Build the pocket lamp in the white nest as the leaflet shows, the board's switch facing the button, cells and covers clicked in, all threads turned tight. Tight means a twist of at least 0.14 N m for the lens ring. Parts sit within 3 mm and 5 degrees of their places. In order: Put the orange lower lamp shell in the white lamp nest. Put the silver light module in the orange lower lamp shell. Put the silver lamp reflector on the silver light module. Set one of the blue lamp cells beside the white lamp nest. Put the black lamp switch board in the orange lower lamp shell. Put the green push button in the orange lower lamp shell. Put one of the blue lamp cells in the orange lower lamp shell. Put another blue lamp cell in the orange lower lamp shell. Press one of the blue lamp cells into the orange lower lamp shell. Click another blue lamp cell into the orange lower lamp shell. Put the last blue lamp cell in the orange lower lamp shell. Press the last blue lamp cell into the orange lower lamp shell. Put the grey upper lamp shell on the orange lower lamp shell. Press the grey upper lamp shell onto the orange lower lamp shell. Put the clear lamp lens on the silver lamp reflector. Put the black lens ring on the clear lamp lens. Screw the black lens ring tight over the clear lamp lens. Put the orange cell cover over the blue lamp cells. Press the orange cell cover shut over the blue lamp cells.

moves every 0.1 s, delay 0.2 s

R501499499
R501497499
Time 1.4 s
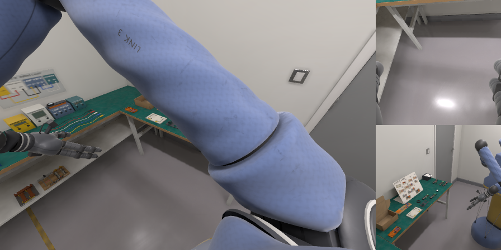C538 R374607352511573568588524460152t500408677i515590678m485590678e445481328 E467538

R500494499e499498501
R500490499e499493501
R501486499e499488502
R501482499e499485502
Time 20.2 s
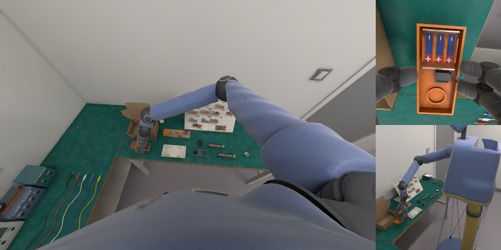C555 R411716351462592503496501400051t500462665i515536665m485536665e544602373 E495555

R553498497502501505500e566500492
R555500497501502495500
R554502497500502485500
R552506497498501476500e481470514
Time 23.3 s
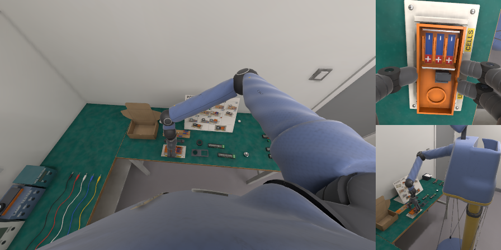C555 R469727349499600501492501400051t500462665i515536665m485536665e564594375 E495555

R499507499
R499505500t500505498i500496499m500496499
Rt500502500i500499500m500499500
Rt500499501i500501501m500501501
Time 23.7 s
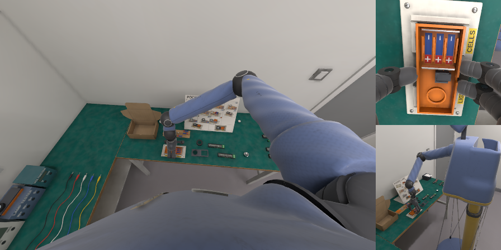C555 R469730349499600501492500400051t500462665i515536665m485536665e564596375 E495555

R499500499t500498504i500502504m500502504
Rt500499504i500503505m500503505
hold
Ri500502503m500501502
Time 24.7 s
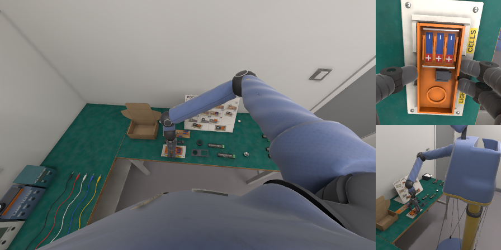C555 R469730349499600501492501400054t500461668i515537670m485538671e563596375 E495555

R500501499t500498501i500505502
hold
R500500499
Rt500499500i500505501
Ri500505501m500501499
Rm500500499
hold
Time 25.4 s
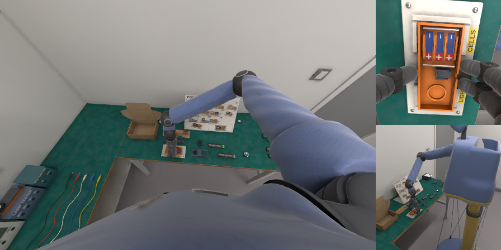C555 R469730349499600500492500400057t500460669i515538671m485539671e564596375 E495555

Rt500499501
R499498499t500500498i500500495m500498494
R500489499t500508491i500491489m500490489
R502476500t500510490i500489490m500490491e505483505
R508463503i500490494m500491495e512473507
R515454507t500504497i500492498m500493499e521466507
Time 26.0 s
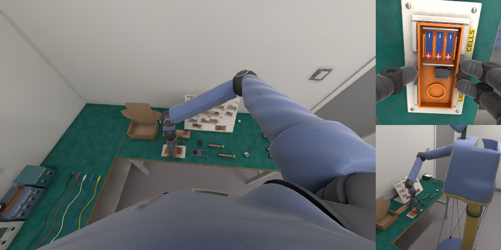C555 R469728349499600501492500400052t500462666i515537666m485535665e564595375 E495555

R522449511499501499500
R526447514499502499500t500502500i500495500m500496500
R529447514500503499500t500505500i500497500
R530447515500503500500t500509497i500496498m500496498
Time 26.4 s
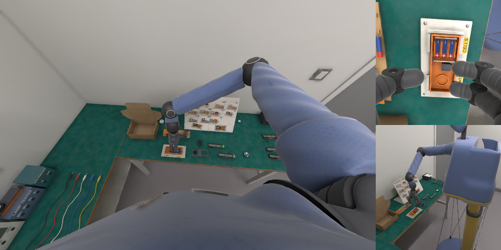C555 R476709352498600501491501400033t500470658i515526660m485525660e572581378 E495555

R530447515499503499500t500502500i500499500m500499500e539458496
R529447515499502499500t500502499i500496499m500496499e536457494
R529447515500503499500t500499502i500501501m500501501
R530447515500503499500t500500501
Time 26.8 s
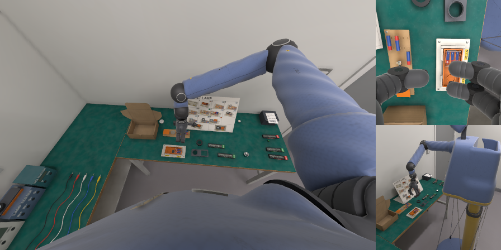C555 R487689358498600501487501401023t500476657i515522659m485522659e589563377 E495555

R532448516499503499500
R534450517499503499500e540465482
R539456520499503499500e544469478
R543464522500504499500e546476475
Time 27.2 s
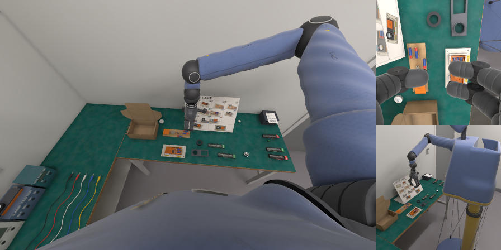C555 R503663366498600501483501401024t500476659i515522660m485522660e606546372 E495555

R548474524500504499500
R551482526500504499500
R553492527500504499500
R554497528500503499500e539500472
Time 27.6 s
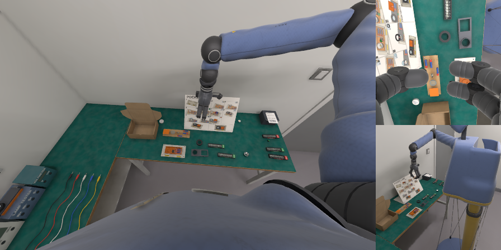C555 R522647377499600501478501403024t500476659i515523660m485523660e626535361 E495555

R554499528500503499500e535500473
R553498527500504499500e532503474
R553498526501504499500e530504474
R553499526501504499500e526503476
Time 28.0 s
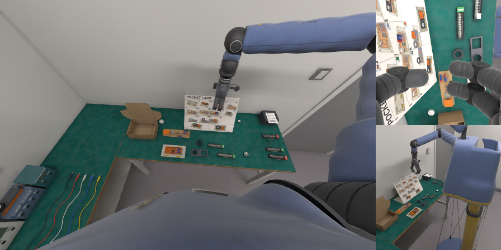C555 R546646389499600500473500404024t500476659i515523660m485523660e643535349 E495555

R554499527501504499500e523504478
R554498527500504499500e519504481
R552498527500504499500e515499484
R550499526501503499500e508484488
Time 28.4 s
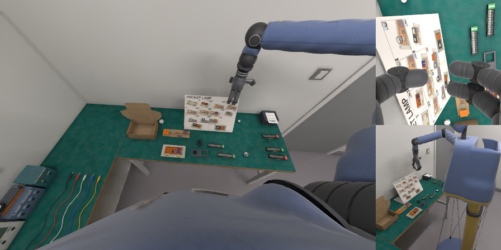C555 R570646402499600500467500406024t500476659i515523660m485523660e654536338 E495555

R551501526501503499500e504479491
R552504527501503499500e506495492
R547518524501504499500e505514497
R540534519501504499500
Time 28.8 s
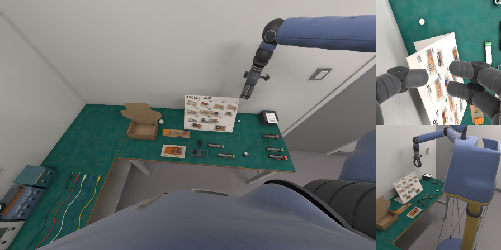C555 R591646413499600499463499407024t500476659i515523660m485523660e658531332 E495555

R526547513501503499500
R512556507501503499500
R503561502501503499500e493528512
R498561499502503499500e491529512
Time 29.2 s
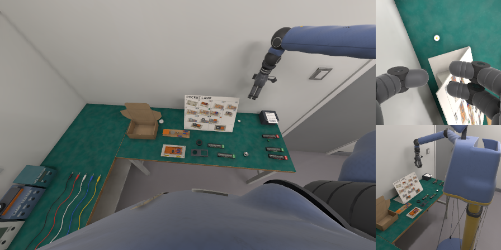C555 R612660424499600499457499410024t500476659i515523660m485523660e659538333 E495555

R497561497502503499500
R497561497501502500500
R497561498501502500500e486534514
R497562498501502500500e484534514
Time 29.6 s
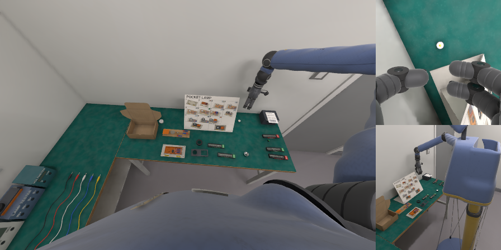C555 R614687424500600499453500412024t500476659i515523660m485523660e656549338 E495555

R497556498501502500500e484534513
R497550497501502500500e486532509
R497539498e487526508
R498529498
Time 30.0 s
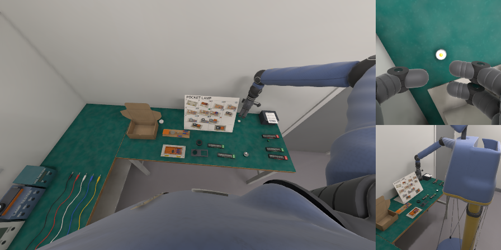C555 R614714424500600499450499413024t500476659i515523660m485523660e649564343 E495555

R497516498
hold
hold
hold
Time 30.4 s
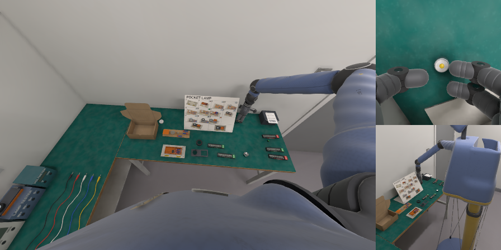C555 R613728424500600499450500414024t500476659i515523660m485523660e645572346 E495555

hold
hold
R501505496500501500500
R502510494
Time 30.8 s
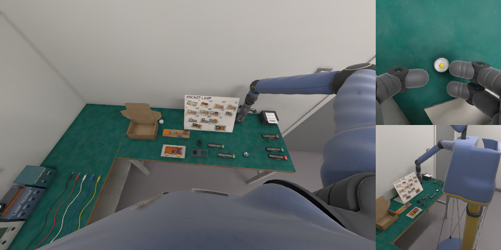C555 R613728424500600500450500414024t500476659i515523660m485523660e646572346 E495555

R502509495501501500500
R500506498
R499504499
R499502499
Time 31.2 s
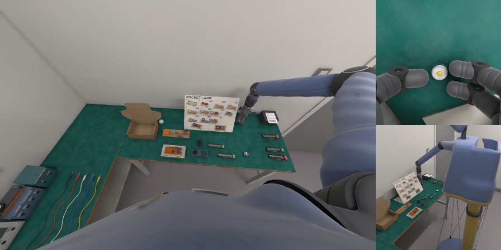C555 R614733422500600500448500414024t500476659i515523660m485523660e646574345 E495555

R499500499
hold
Rt500505500i500496500m500496500
Ri500495500m500495500
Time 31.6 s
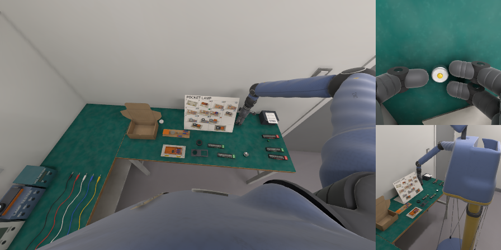C555 R614734423500600501448501414024t500476659i515523660m485523660e645575345 E495555

Rt500505500i500495500m500495500
Rt500503500i500495500m500495500
Rt500503500i500495500m500495500
Rt500503500i500495500m500495500
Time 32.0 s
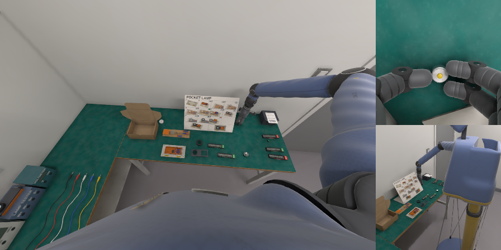C555 R614734423500600501448501414015t500481659i515518660m485518660e645575345 E495555

Rt500500499i500499499m500499499
Rt500502497i500498498m500499498
Rt500504496i500497497m500498497
hold
